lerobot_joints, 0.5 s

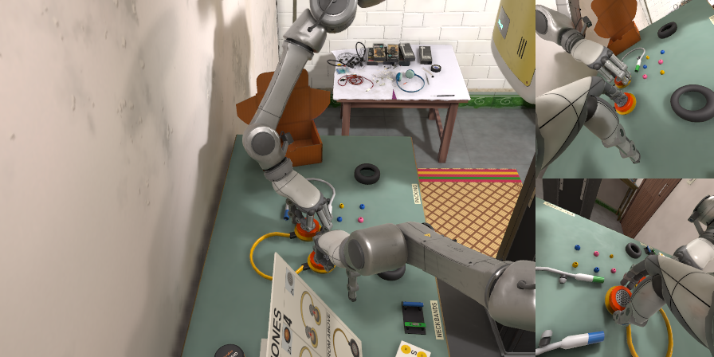R joints 77 6 -126 47 -17 57 55, 515 102 31, 0 0 -100, -81 59 0, 54, tips 13 16 134, 26 86 135, 7 86 135, -10 43 71. L joints 27 69 -74 118 39 -23 11, 456 247 40, 3 -4 -100, -50 87 -5, 104, tips 9 10 133, 26 -112 135, 7 -111 136, -11 -44 71. Torso joints 850. Camera 528 898 887, 7 -74 -67, -100 -3 -6
{"right_j1.pos": 77.4, "right_j2.pos": 6.1, "right_j3.pos": -125.6, "right_j4.pos": 47.2, "right_j5.pos": -16.7, "right_j6.pos": 56.7, "right_j7.pos": 54.8, "right_grip.pos": 52, "right_thumb_x.pos": 13.0, "right_thumb_y.pos": 16.4, "right_thumb_z.pos": 134.1, "right_index_x.pos": 25.5, "right_index_y.pos": 86.2, "right_index_z.pos": 135.4, "right_middle_x.pos": 6.8, "right_middle_y.pos": 86.4, "right_middle_z.pos": 135.3, "right_ring_x.pos": -10.4, "right_ring_y.pos": 43.3, "right_ring_z.pos": 71.3, "left_j1.pos": 26.7, "left_j2.pos": 68.6, "left_j3.pos": -73.7, "left_j4.pos": 118.5, "left_j5.pos": 39.1, "left_j6.pos": -22.8, "left_j7.pos": 10.7, "left_grip.pos": 100, "left_thumb_x.pos": 8.8, "left_thumb_y.pos": 9.8, "left_thumb_z.pos": 133.1, "left_index_x.pos": 26.0, "left_index_y.pos": -112.2, "left_index_z.pos": 135.0, "left_middle_x.pos": 7.2, "left_middle_y.pos": -111.3, "left_middle_z.pos": 135.8, "left_ring_x.pos": -10.6, "left_ring_y.pos": -43.6, "left_ring_z.pos": 71.0, "t1.pos": 849.6}

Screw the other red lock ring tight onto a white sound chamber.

{"right_j1.pos": 76.9, "right_j2.pos": 5.6, "right_j3.pos": -125.0, "right_j4.pos": 45.7, "right_j5.pos": -17.8, "right_j6.pos": 58.4, "right_j7.pos": 54.8, "right_grip.pos": 54, "right_thumb_x.pos": 12.9, "right_thumb_y.pos": 14.3, "right_thumb_z.pos": 134.1, "right_index_x.pos": 25.5, "right_index_y.pos": 87.5, "right_index_z.pos": 135.8, "right_middle_x.pos": 7.7, "right_middle_y.pos": 87.2, "right_middle_z.pos": 135.3, "right_ring_x.pos": -10.9, "right_ring_y.pos": 43.3, "right_ring_z.pos": 71.8, "left_j1.pos": 27.9, "left_j2.pos": 67.9, "left_j3.pos": -74.9, "left_j4.pos": 117.9, "left_j5.pos": 40.2, "left_j6.pos": -25.0, "left_j7.pos": 10.7, "left_grip.pos": 100, "left_thumb_x.pos": 9.0, "left_thumb_y.pos": 9.9, "left_thumb_z.pos": 133.1, "left_index_x.pos": 25.1, "left_index_y.pos": -112.3, "left_index_z.pos": 134.9, "left_middle_x.pos": 6.0, "left_middle_y.pos": -108.5, "left_middle_z.pos": 136.7, "left_ring_x.pos": -10.6, "left_ring_y.pos": -43.6, "left_ring_z.pos": 70.6, "t1.pos": 848.8}
